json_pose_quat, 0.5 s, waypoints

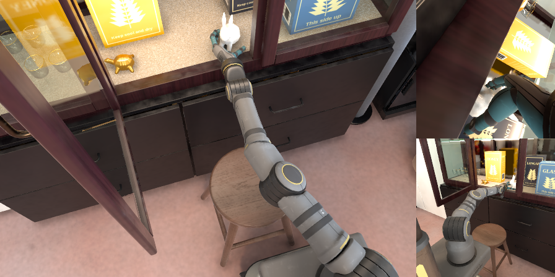R 822 62 749, 73 -63 -25, 68 70 22, 81, tips 13 -7 104, 18 87 105, 3 87 105. Camera 42 315 1671, 45 -9 -89, -28 -96 -5
{"arm": {"position": [0.822, 0.062, 0.749], "rotation": [0.594, 0.360, 0.704, -0.144], "gripper": 0.081, "thumb": [0.013, -0.007, 0.104], "index": [0.018, 0.087, 0.105], "middle": [0.003, 0.087, 0.105]}}

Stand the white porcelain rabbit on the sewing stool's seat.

{"arm": {"position": [0.836, 0.062, 0.748], "rotation": [0.629, 0.248, 0.726, -0.122], "thumb": [0.013, -0.009, 0.103], "index": [0.018, 0.089, 0.104], "middle": [0.003, 0.089, 0.105]}}
